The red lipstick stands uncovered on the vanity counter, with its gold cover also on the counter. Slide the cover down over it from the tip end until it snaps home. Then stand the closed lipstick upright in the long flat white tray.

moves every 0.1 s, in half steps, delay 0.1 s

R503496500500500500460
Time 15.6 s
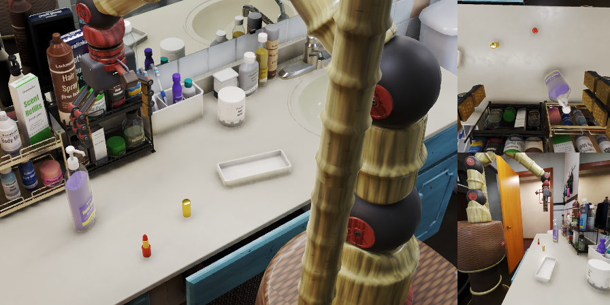C542 R443695497500600500421500438132e515573441

R510504501500498500460
R518516504500496500460
R534534512500490500500
R547550519500486500460
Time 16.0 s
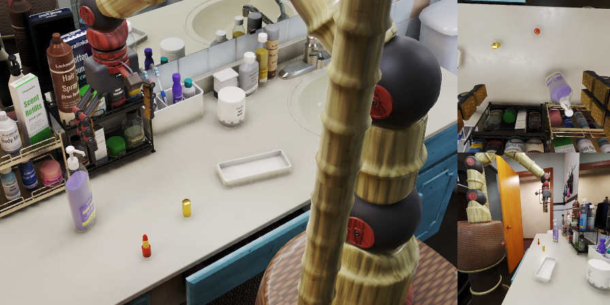C542 R445698497500600500423500437126e516574441

R558564524500484500460
R562572526500482500460
R563574527501480501460
R565574526501480501460
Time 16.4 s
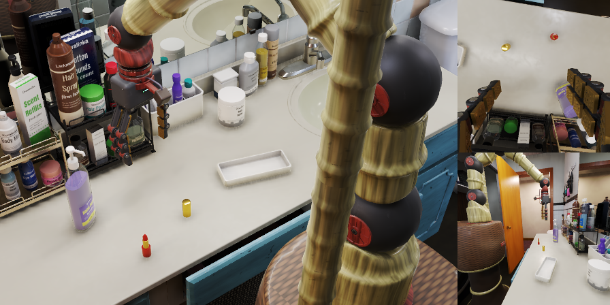C542 R454710502500600500430500429096e516576446

R565574526500480500460
R562576526500480500465
R556578523500482500500
R549578519503488500500
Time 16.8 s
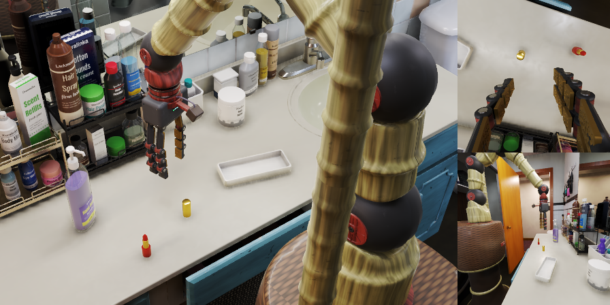C542 R468728508500600499442499419054e517582453

R535570513503492500500
R523560506
R511544503
R506532500
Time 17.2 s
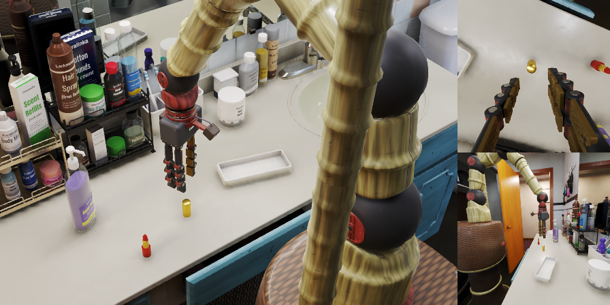C542 R474742510500600500446499416042e515589460

R501516501
hold
hold
hold
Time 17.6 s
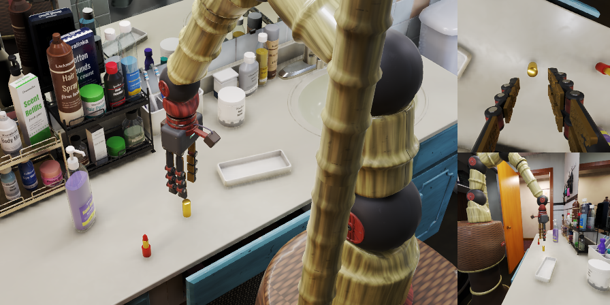C542 R474746510500600500446500416042e513592462

hold
hold
R504494499
hold
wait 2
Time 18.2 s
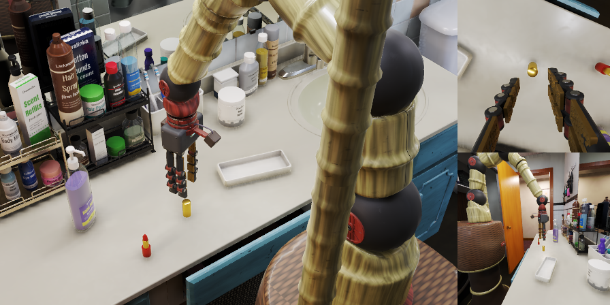C542 R475745510500600500446500416042e514591462

R503500500
R501514501
R503530503
R503550503
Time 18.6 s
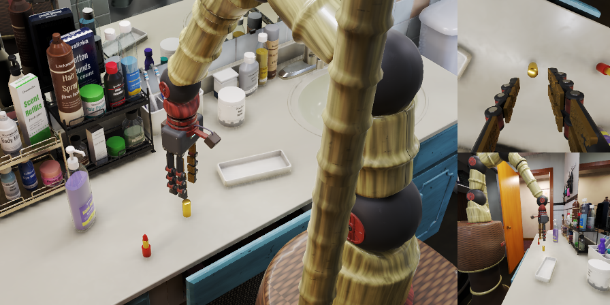C542 R475747510500600500446500416042e513592463

R503562503
R504566501500500500500
R503558500
R504542499
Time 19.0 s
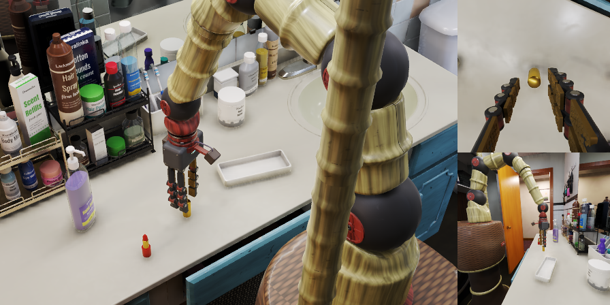C542 R475760511500600500446500416042e509600468

R503526497
R503510500
hold
hold
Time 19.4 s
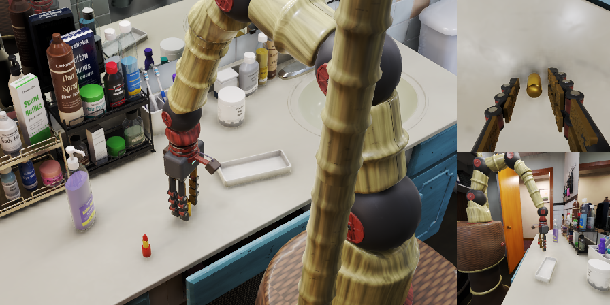C542 R475766511500600500446500416042e507605471

R501498499500500500460
R501498499500500500460
R501496499500500500460
R501496501
R503496500500500500460
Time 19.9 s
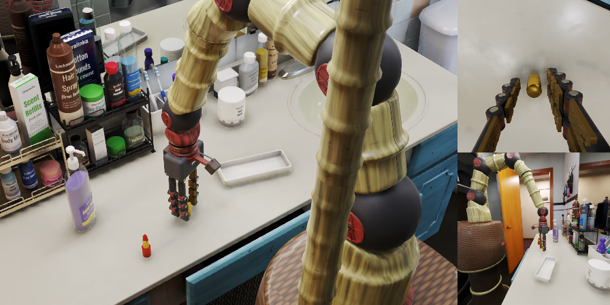C542 R475766511500600500446500416037e507605471

hold
hold
hold
hold
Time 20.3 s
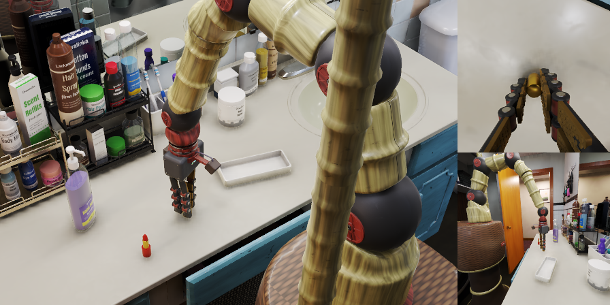C542 R475766511500600500446500416018e507605471

hold
hold
hold
R503478500
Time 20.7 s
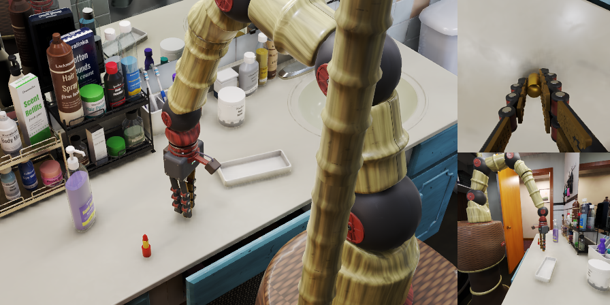C542 R475766511500600500446500416018e507605471

R501456499
R499426499
R496408490500500503500
R483400474497500506500
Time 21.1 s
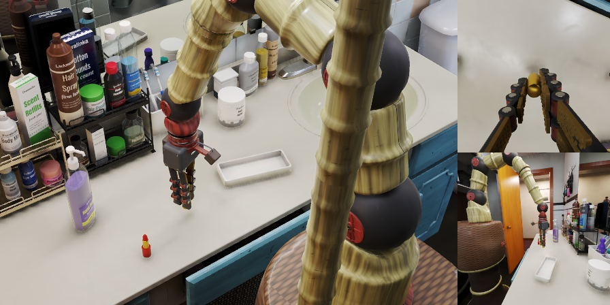C542 R475758511500600500446500416018e509600468

R469408452496500507500
R454432430496500507500
R444460415497500508500
R441484409496500510500
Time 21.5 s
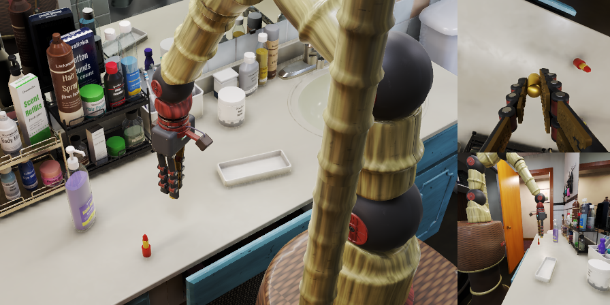C542 R467740500495600499446497416018e514587456

R443498411494500508500
R452512423
R464522443499500504500
R482528467
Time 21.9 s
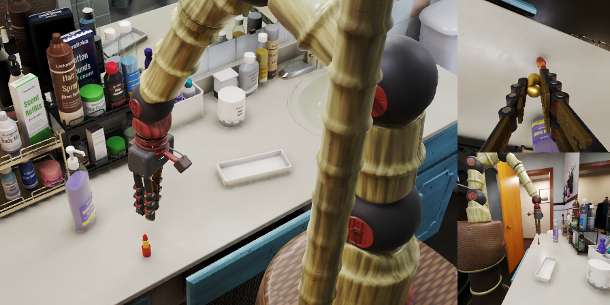C542 R457740485491600498446493416018e510585448

R496526487
R503516497
hold
hold
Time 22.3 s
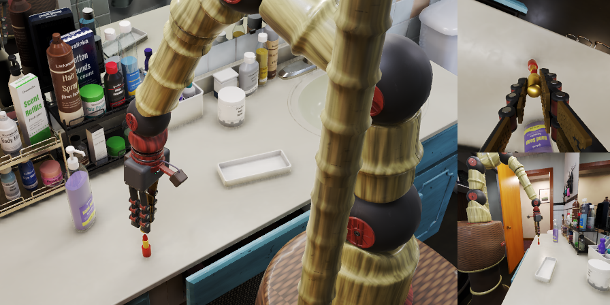C542 R454745481490599497446492416018e507588448

hold
R503506497
R503516497
R503524497
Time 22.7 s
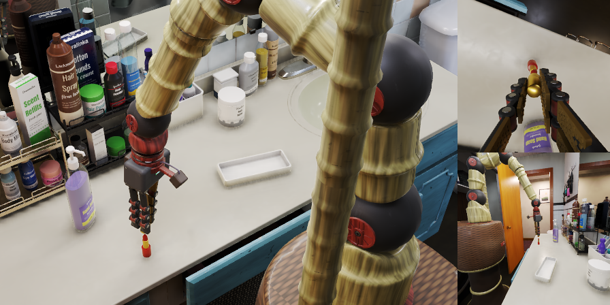C542 R454745481490599497446492416018e506589448

R503522497500498500500
R504518499
R503514500
R503510500
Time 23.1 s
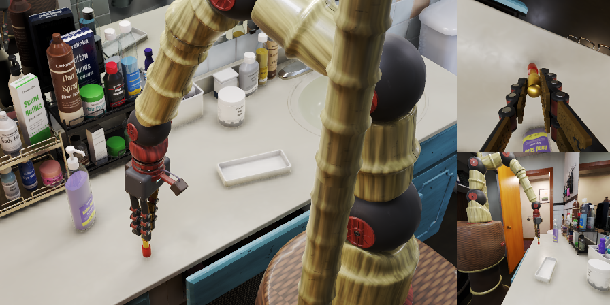C542 R454751481490599497447492416018e504592450

R503508500
R503504500
R504502499500504500500
R503500497497516500500
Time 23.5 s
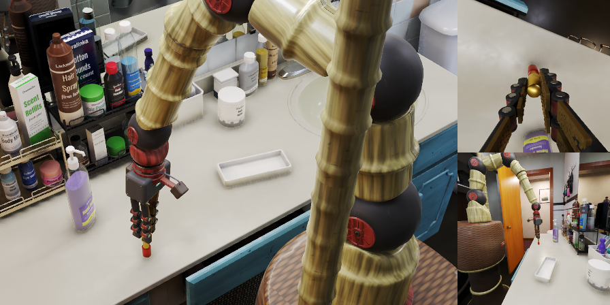C542 R454753481490599497447492416018e503593451

R501500499496530499500
R501502499496538499500
R500502497497540497500
R501506496496540496500
